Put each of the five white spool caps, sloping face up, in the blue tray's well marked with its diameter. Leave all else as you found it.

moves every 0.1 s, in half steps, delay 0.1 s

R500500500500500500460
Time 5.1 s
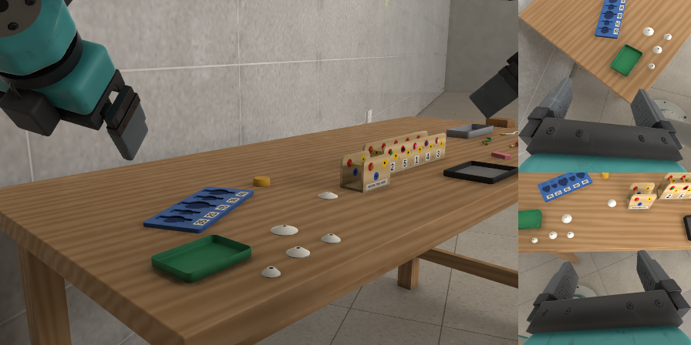C514 R583519425450566556566486574094 L457520375504565576594524475094

R487508499498500499460
R463520498494502498460
R440532498492504497468
R424540497490506496500
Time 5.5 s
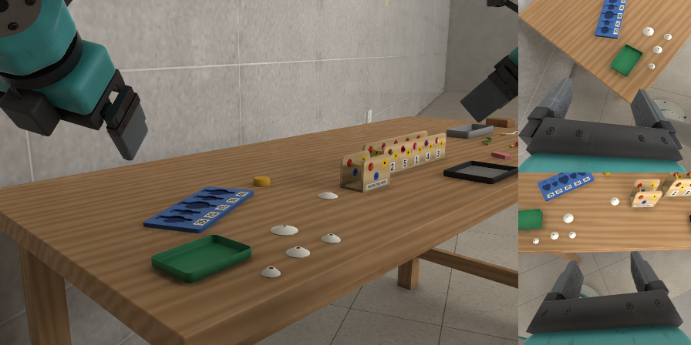C514 R576523425452569555567488574067 L457520375504565576594524475094

R416544494489506495500
R413546495487506494500
R410548493487506494500
R412546494488506497500
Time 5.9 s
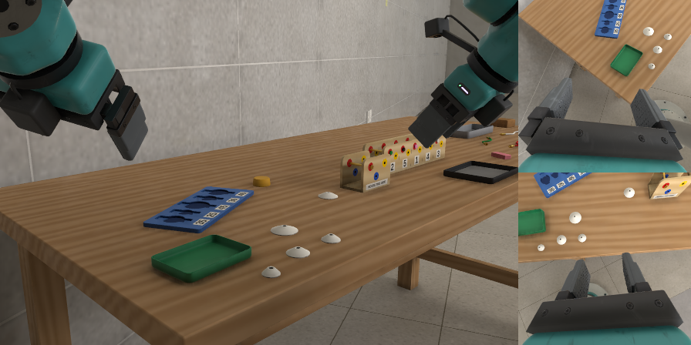C514 R557533424458575550570492571053 L457520375504565576594524475094

R412546494488506497500
R413546495488506497500
R411548496488506497500
R413548495489506495500
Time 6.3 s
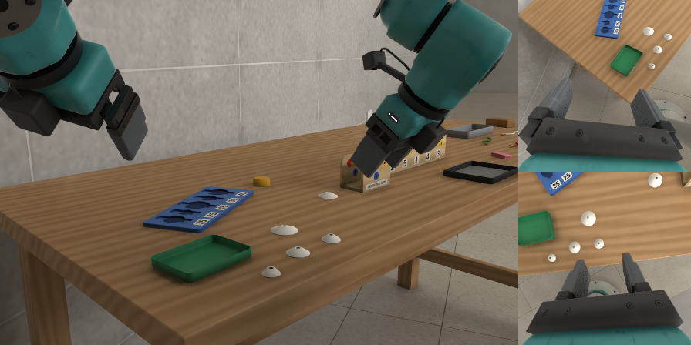C514 R535545423463582545574497567053 L457520375504565576594524475094

R413546495489504495500
R412546494486504496500
R418550495488504497500
R426556498494504498500
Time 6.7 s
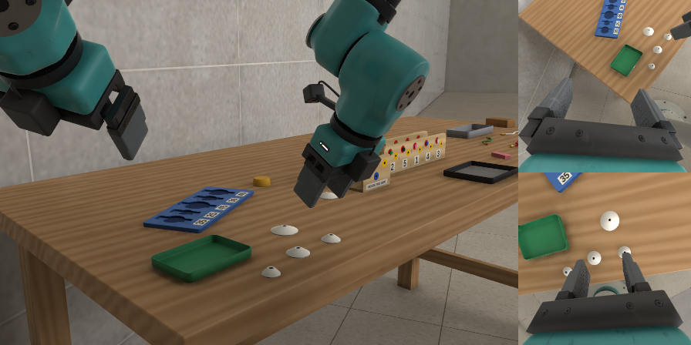C514 R516556422468586539576500564053 L457520375504565576594524475094

R446556499
R475548498
R491532499
R500512500
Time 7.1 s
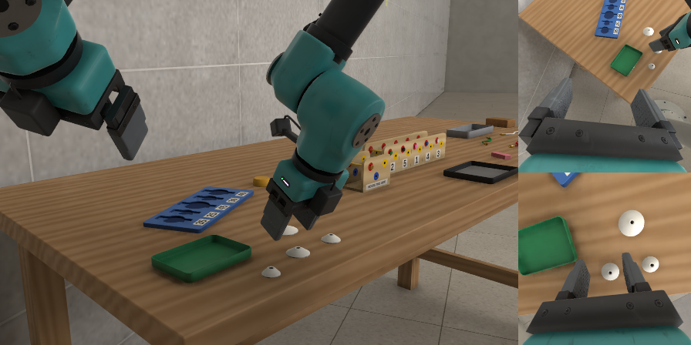C514 R510565422468586539577500564053 L457520375504565576594524475094

R502502501
hold
hold
R503508499
R507520500498500499500
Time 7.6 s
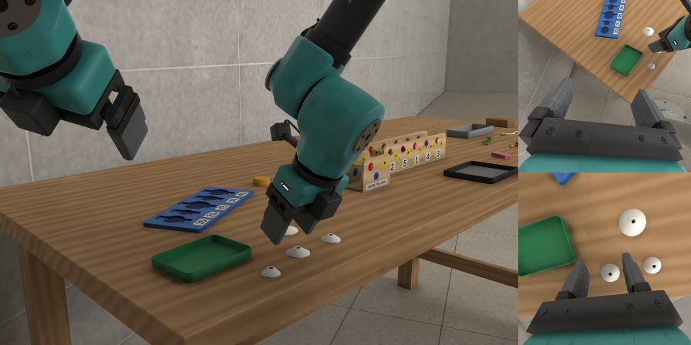C514 R511565422468586539577500564053 L457520374504565576594524475094

R509524501
R506518502
R503512499
R500510500
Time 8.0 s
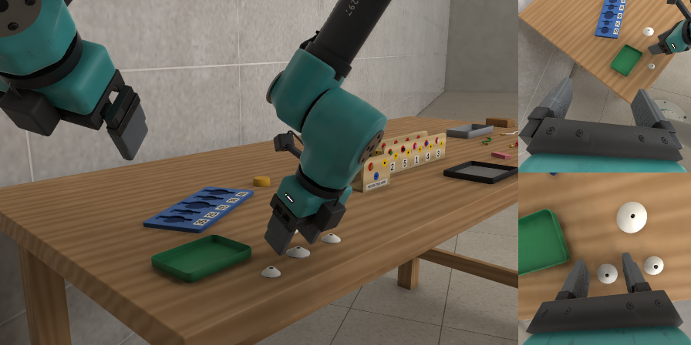C514 R512569422468587538577500564053 L457520374504565576594524475094

R500508500
hold
hold
R500504500500500500478
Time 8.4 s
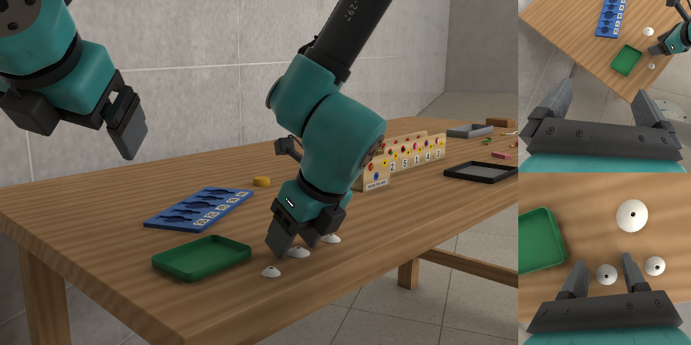C514 R512570422468587538577500564053 L457520374504565576594524475094

hold
hold
hold
hold
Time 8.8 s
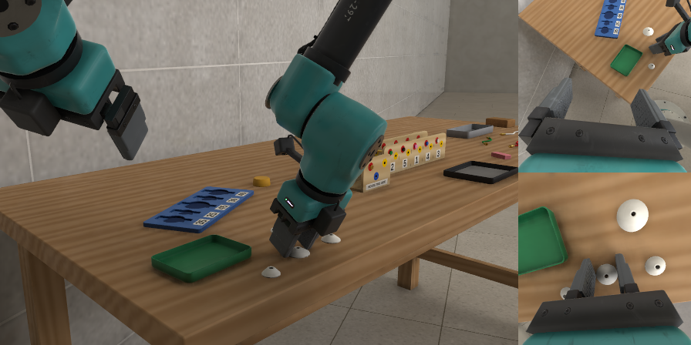C514 R512570422468587538577500564034 L457520374504565576594524475094

hold
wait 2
R497480501
R491456506
R466450524501498503500
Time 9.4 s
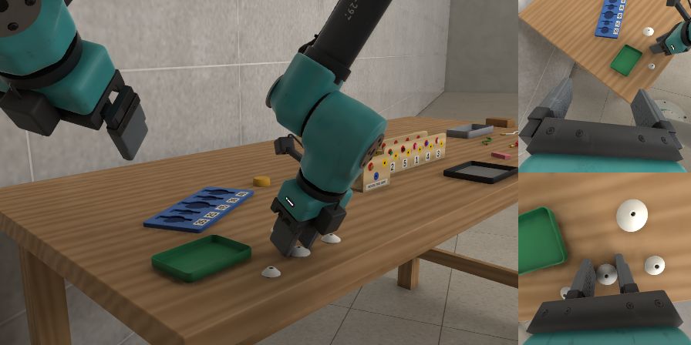C514 R511565422468587539577499564034 L457520374504565576594524475094

R440462543504498505500
R425480552506500506500
R420492556507500507500
R416496558509500508500
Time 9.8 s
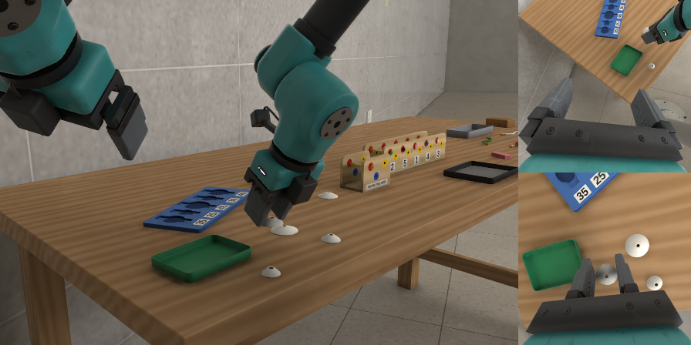C514 R498561431466585541577500564034 L457520374504565576594524475094

R416498558511500509500
R416498558511500509500
R419498558511500509500
R419498558509500508500
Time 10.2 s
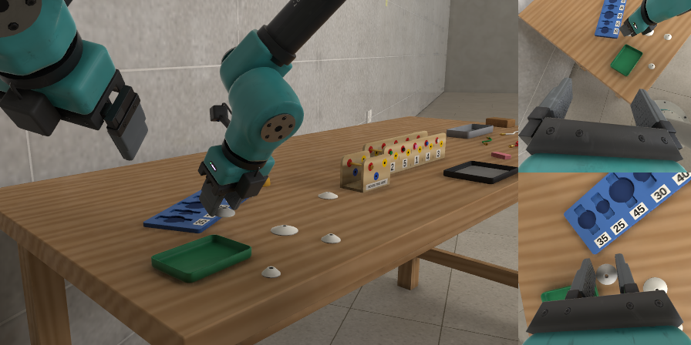C514 R480560444461579547577500564034 L457520375504565576594524475094

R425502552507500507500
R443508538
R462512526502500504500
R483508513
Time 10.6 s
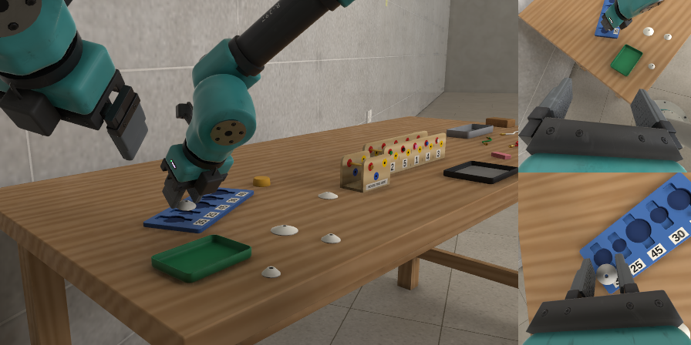C514 R466561454458576550577500564034 L457520375504565576594524475094

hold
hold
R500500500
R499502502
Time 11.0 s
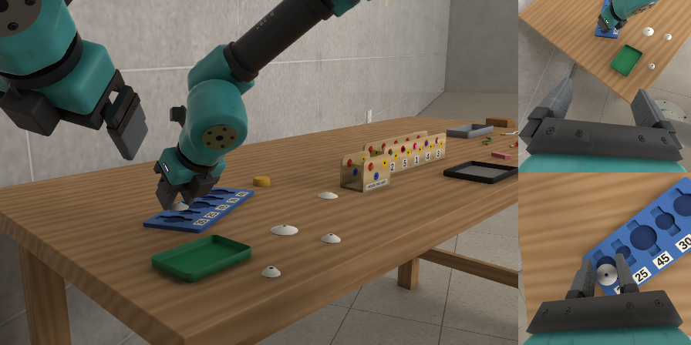C514 R464562455457575550577500564034 L457520375504565576594524475094

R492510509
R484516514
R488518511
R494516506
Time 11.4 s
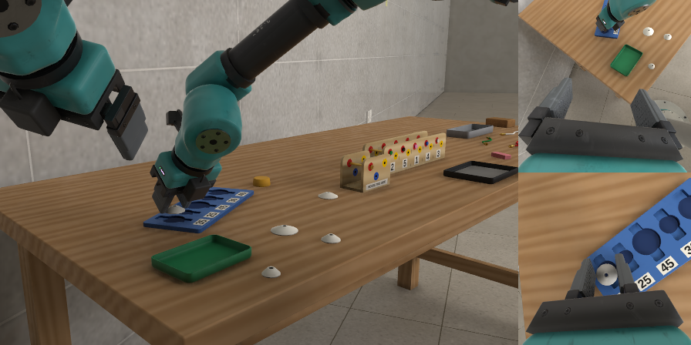C514 R462565457458576550577500564034 L457520374504565576594524475094

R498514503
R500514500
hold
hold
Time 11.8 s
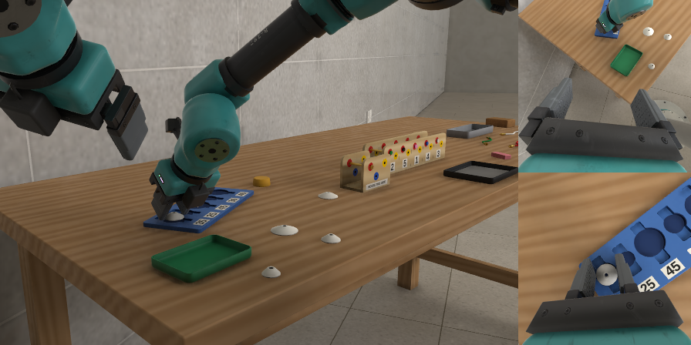C514 R462567457457575550577500564034 L457520375504565576594524475094

hold
R500500500500500500510
R500500500500500500507
hold
hold
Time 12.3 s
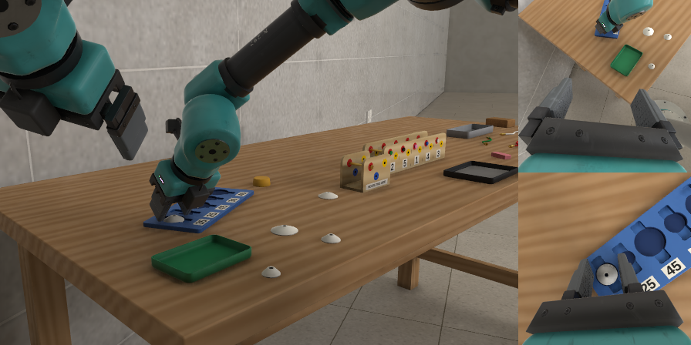C514 R462567457458575550577500564041 L457520374504565576594524475094

hold
hold
R505478492
R516458479
R536462454498498496503
